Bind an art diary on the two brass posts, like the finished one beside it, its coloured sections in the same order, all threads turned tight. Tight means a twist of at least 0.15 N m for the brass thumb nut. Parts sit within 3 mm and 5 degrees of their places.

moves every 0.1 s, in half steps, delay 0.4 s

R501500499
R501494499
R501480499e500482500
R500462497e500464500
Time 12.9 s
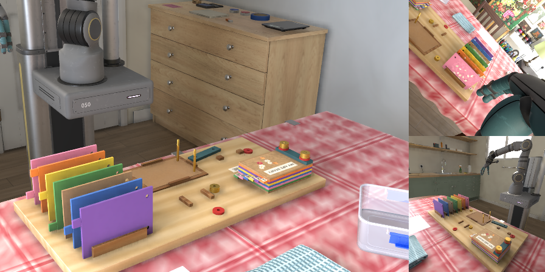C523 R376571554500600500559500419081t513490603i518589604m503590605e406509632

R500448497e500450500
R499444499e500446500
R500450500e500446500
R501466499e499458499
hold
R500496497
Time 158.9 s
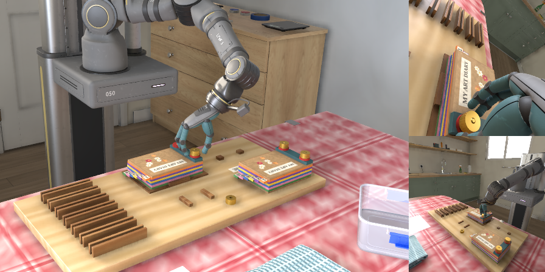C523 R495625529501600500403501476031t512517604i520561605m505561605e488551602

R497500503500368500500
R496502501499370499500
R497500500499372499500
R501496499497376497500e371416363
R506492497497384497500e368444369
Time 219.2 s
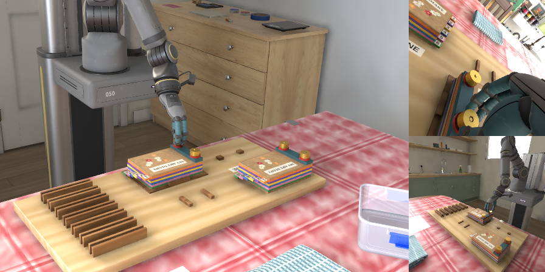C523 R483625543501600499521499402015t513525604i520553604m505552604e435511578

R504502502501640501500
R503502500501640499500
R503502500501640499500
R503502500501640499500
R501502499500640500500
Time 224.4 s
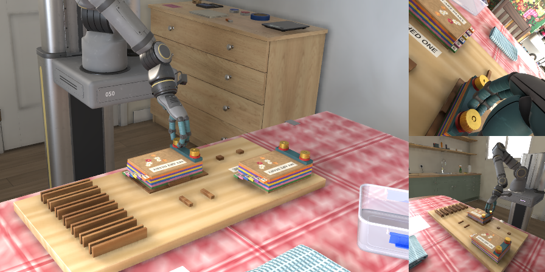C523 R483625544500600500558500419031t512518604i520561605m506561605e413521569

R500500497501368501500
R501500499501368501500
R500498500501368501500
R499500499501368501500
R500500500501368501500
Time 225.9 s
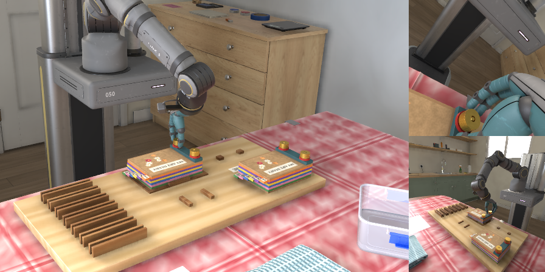C523 R484625543500600500464500593031t512518604i520561605m506561605e441539559

hold
Rt500506500i500495500m500494500
R497498500t500511500i500490500m500489500
Rt501504500i499499500m500498500
R497498500i500499500m500499500
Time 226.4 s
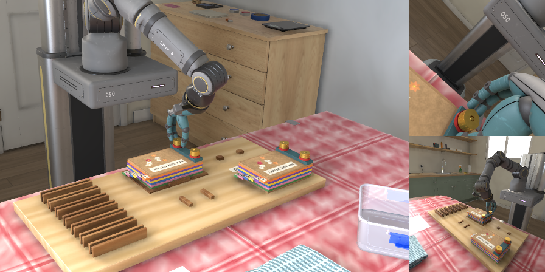C523 R484625543500600500445500584031t512518604i520561605m506561605e444539560

Rt501501499i500499499m499498499
Rt501507498i500495499m499494498
Rt501513497i499493499m499492498
Rt501514497i499493499m500493498
hold
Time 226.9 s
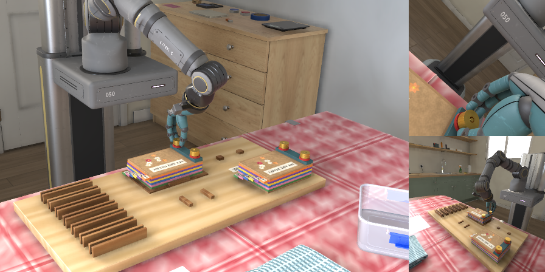C523 R483625543500600500445500584021t513522604i520556605m506556605e444539560

hold
R500500500500514500500
R500500500500540500500
R497500500500574500500
R497500500500604500500
R497500500500626500500
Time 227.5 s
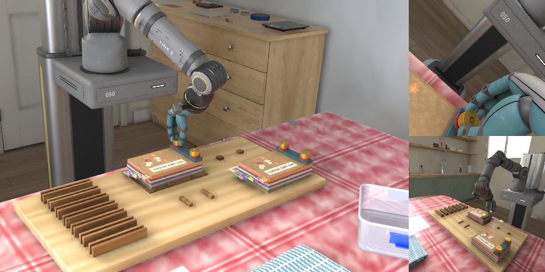C523 R483625543500600500446500584016t513525604i520553605m505553605e444539560

R497500500500636500500
R497498500501640499500
R499498501501642499500
R499498501501642499500
R499500501500642500500
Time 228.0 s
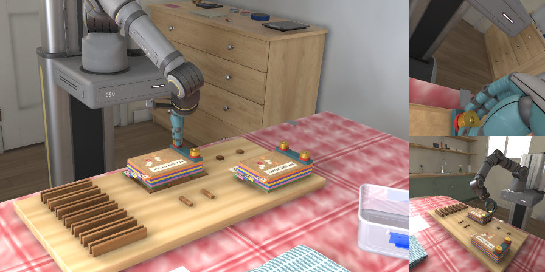C523 R483625543500600499506501600016t512525604i520552605m505553605e436537559

R499500501500642500500
R499500501500642500500
R499500501500642500500
R499500501500642500500
R497500503500640500500t503513496
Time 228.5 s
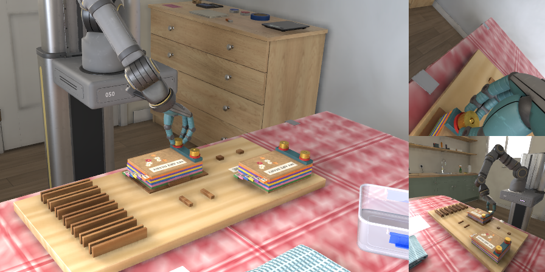C523 R483625543500600500588500547016t512524605i520552605m505553605e420526564

R497500503500640500500e482516489
R497500503500640500500
R499500501500640500500e541532462
R500500503499640501500
R500500503499640501500e584542458
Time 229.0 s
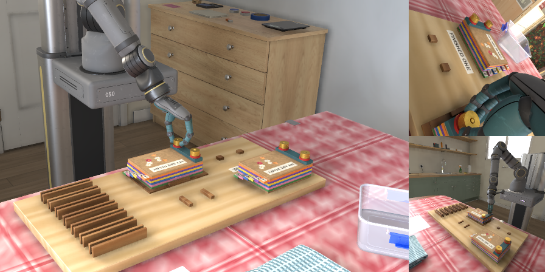C523 R484625543500600500586500449015t512525604i520552605m505553605e412519572

R500500503499640501500
R501500501499642501500e589556467
R501500501500642503500
R501500501501640501500
R501500501501640501500e559560481
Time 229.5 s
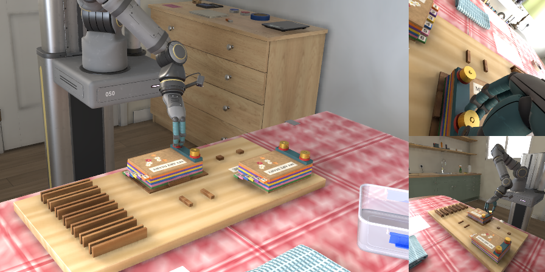C523 R483625543501600500501500400015t513525604i520553605m505553605e420525565

R501500501500640500500
R500500500500640500500
R500500500500640500500
R500500500500640500500e506550486
R500500500500640500500
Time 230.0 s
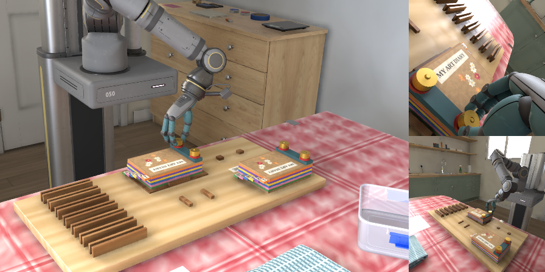C523 R483625543501600500415500448015t513525604i520553605m505553605e436536559

R499500499500636500500
R499498499500630500500
R497498500500604500500
R499498499500564500500
Rt503512496
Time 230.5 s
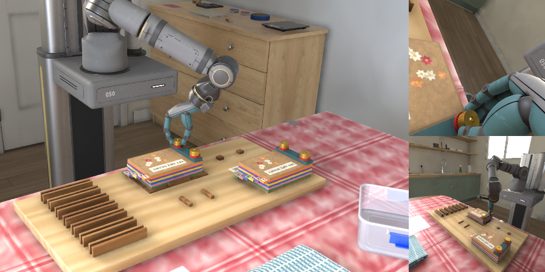C523 R484625543500600499411501546015t513525604i520553605m505553605e440547556

hold
hold
R499500501500500500500
hold
hold
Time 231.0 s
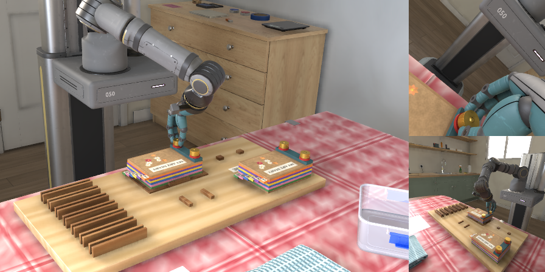C523 R483625543500600499450500587016t513525604i520552605m505553605e435549555

hold
R499498499500498500500t502510497i499496498m500495498
R499498499500496500500t501503499i500499499m500498499
R500498500500492500500t500499500i500501500m500501500
R500498500500486500500t500499500i500501500m500501500
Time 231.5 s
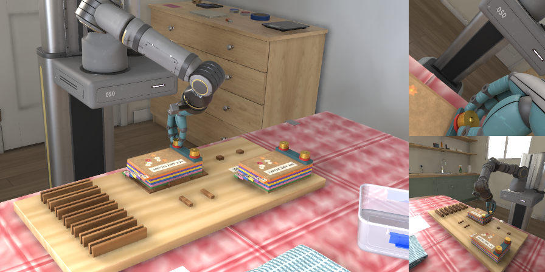C523 R483625543500600499450500587016t513525604i520552605m505553605e435549555

R500498500500466500500t500498500i500502500m500502500
R500500500500444500500t500498500i500503500m500503500
R500500500500414500500t500494500i500507500m500507500
R500500500500392500500
R500498500500378500500t500497500e519478509
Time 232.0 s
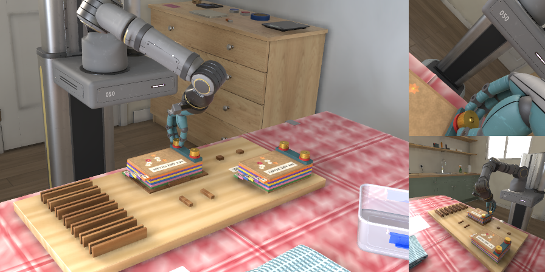C523 R483625543500600499445500584019t513523604i521554605m506554605e435549555

R500498500501372501500
R500498500500370500500
R501498501500370500500
R499498501500370500500
R499498501499370501500e464452511
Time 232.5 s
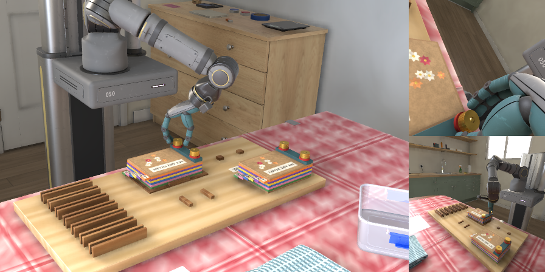C523 R483625543500600500405500530031t513518604i521561605m506561605e440547556

R499500501499370501500
R499500501500370500500
R499500501501370501500e433448521
R499498501501370501500
R499498501500370500500e418456529
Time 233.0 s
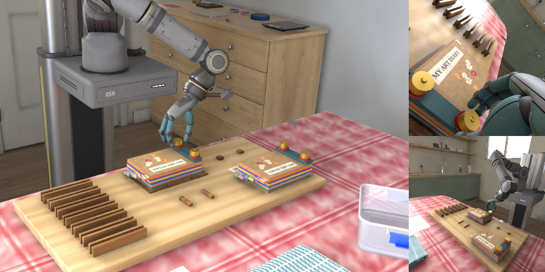C523 R483625543500600500420500439031t513518604i521561605m506561605e437537559

R499498501500372500500
R499500501500372500500e415466535
R497500500500370500500
R499500499500370500500
R497498497500376500500
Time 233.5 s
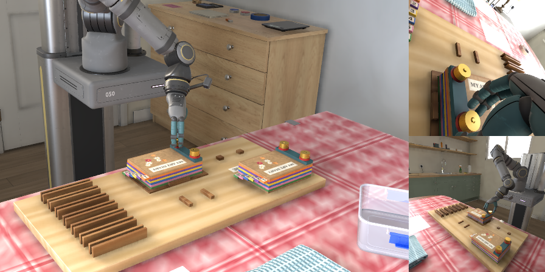C523 R484625543500600500503500400031t513518604i521561605m506561605e424527563

R496498496500412500500
hold
R499498499501484499500
hold
hold
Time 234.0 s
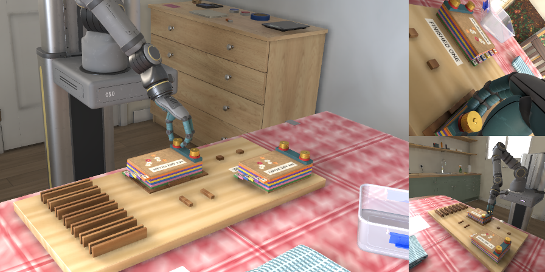C523 R483625544499600499582500443031t513518604i521561605m506561605e411520571

hold
R503500494t500505500i499495500m500494499
R505500493t500511500i499490500m500489499
Rt500504499i499499500m500498499
Rt500511497i499496499m500495498
Rt501519494i499493498m499493497
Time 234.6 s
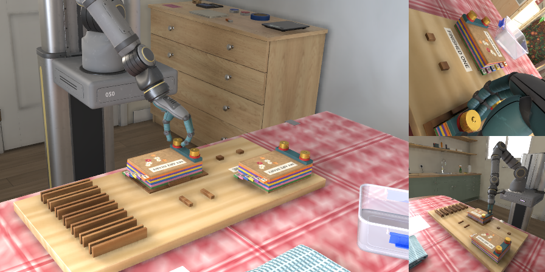C523 R483625543500600500589500454031t513518604i521561605m506561605e411519572

Rt502524491i499489497m499489496
hold
Rt502522491i499489496m500490496
hold
hold
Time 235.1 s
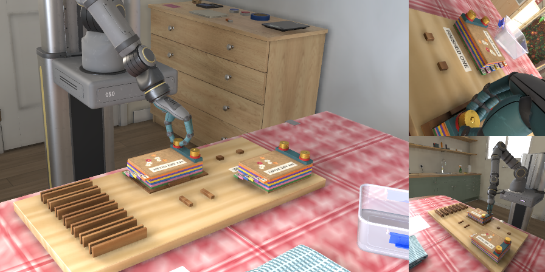C523 R483625543500600500589500453016t513526604i519555605m505554604e411519571

R501500499500508500500t502519493i498491498m500491497
R501500499500522500500t502521492i498490497e492508494
R501500499500540500500t502522491m499490496
R501500499500558500500
R501500499500568500500
R501500499500574500500
R501500499500576500500e528516480
R501500499500576500500
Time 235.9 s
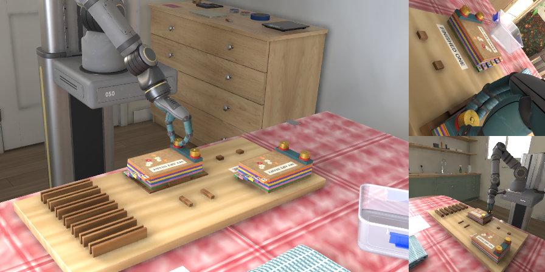C523 R483625543500600500583500445015t513526604i520554605m505553604e410520571

R501500499500576500500
R501500499500576500500e546522476
R501500499500576500500
R501500499500576500500
R501500499500576500500
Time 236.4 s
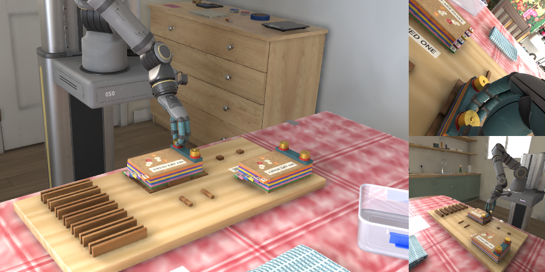C523 R484625543500600500545500411014t512526604i520553605m504552604e414523567

R500500497500578500500e549530482
R500500497500578500500
R500500497500576500500
R500500497500576500500
R500500497500576500500e539534486
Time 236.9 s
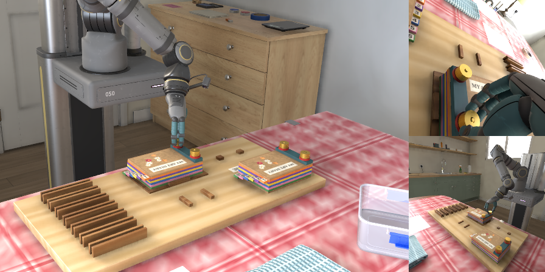C523 R484625543500600500492500400014t512526604i520553605m504552604e424527563

R500500497500576500500t505523491m501491496
R500500497500576500500
R500500497500576500500
R500500497500576500500
R500500497500576500500e522536491
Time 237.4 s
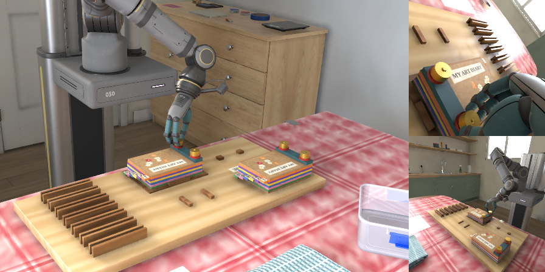C523 R484625543500600500441500419014t512526604i520553605m504553604e433533560

R500500497500576500500
R500500497500576500500
R500500497500576500500
R500500497500576500500
R500500497500578500500
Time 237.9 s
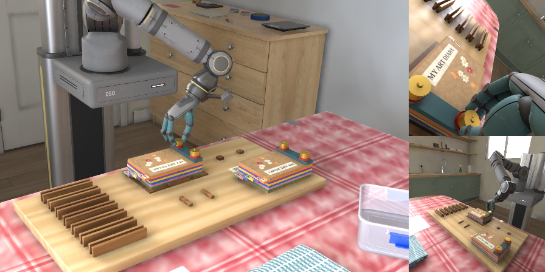C523 R484625543500600500408500462015t512526604i520553605m505553604e439540558

R500500497500578500500
R500500497500576500500
R499500499500576500500t506522491i498489496m499489495
R497500497500576500500e481522491
R499500499500576500500
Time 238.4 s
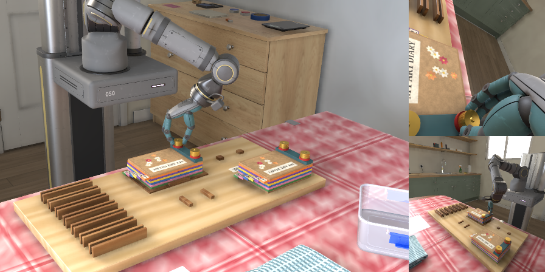C523 R484625543500600500401500516015t512527604i520554605m506554604e441545557

R499500499500576500500
R499500499500576500500
R499500499500576500500
R499500499500576500500
R499500499500576500500
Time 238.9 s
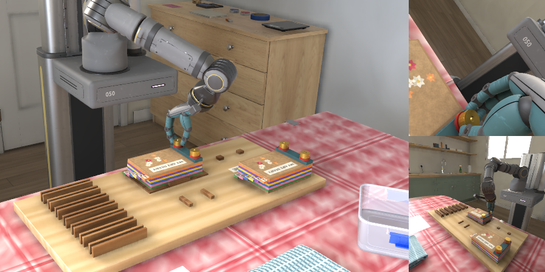C523 R484625542500600500424500565015t512527604i520554605m505553604e439550555

R497500500500576500500
R497500500500576500500
R497500500500576500500e441494500
R497500500500576500500e429504503
R499500499500574500500
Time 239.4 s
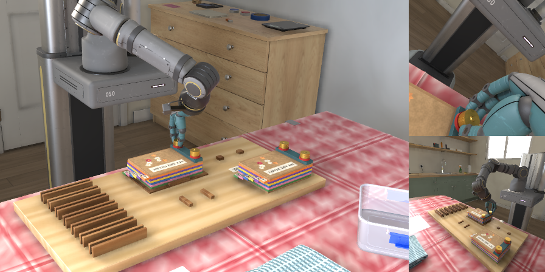C523 R484625542500600500470500595014t513527604i520554605m505553604e431550554

R499500501500574500500e425504510
R499500501499574499500e424504513
R499500501499576499500
R500500500500576500500
R500500500501576499500e437490523
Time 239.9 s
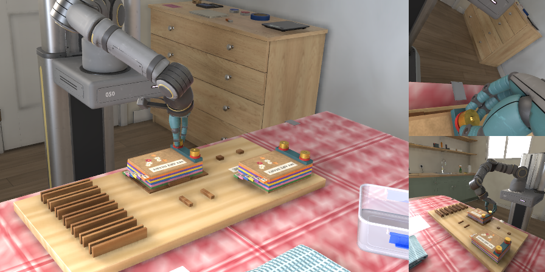C523 R484625542500600500524500597014t512527604i520554605m505553604e419550554

R500500500501576499500
R500500500500574497500
R501500501500574500500
R501500501500576500500t507522491i498488496m500490496
R501500501500576500500
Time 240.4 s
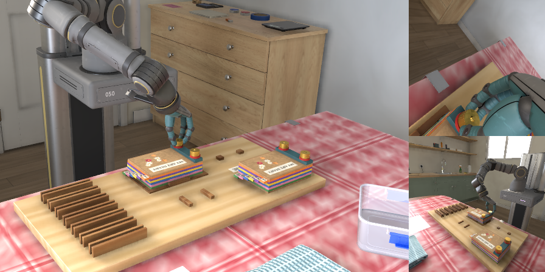C523 R483625542499600500572501570014t512527604i520554605m505553604e405548558

R501500501500576500500
R501500501500576500500
R501500501500576500500
R503502503500574500500
R503502503500574500500
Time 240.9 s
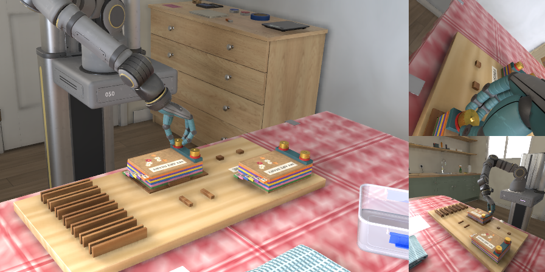C523 R483625542500600500598500522014t512527604i520554605m505553604e398539564

R501500501500562500500
R501498499500540500500
hold
Rt509523490
hold
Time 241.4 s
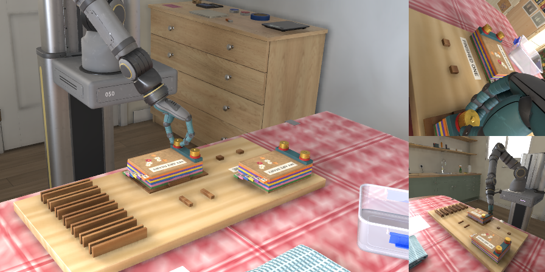C523 R483625543500600500595500468014t511526604i520553604m506553604e412519571

hold
R501500499500498500500t505512496i499494498m500495498
R501500499500496500500t499500500i500499500m500499500
R501500499500492500500t500499500i500501500m500501500
R500500500500486500500t500499500i500502500m500502500
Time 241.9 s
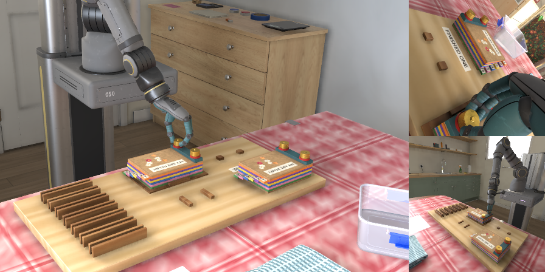C523 R483625543500600500588500452014t512526604i520553605m506553604e421514575

R501502501500466500500t501499500i500503500m500503500
R500502503500444500500t501498500i500503500m500503500
R500500500500412500500t501493500i500506500m500507500
R499496496500388500500t501493500i500504500m500507500
R496494490499372499500t501495500m500504500e420666449
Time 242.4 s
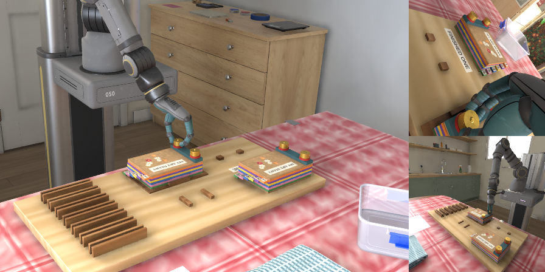C523 R484625543500600500590500456018t511524604i520555605m506554604e419515574

R496496490499366499500t501499501m500501501
R497500497501362499500
R501500501503360500500t500501500
R500500503501360501500i500501501
R501500504501368501500
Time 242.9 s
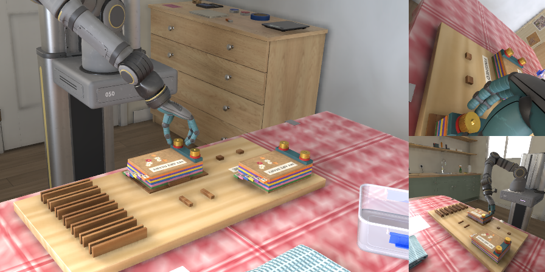C523 R484625543499600499598501517031t512517604i520560605m506562605e397539564

R500500503501406501500
hold
hold
R500498500
hold
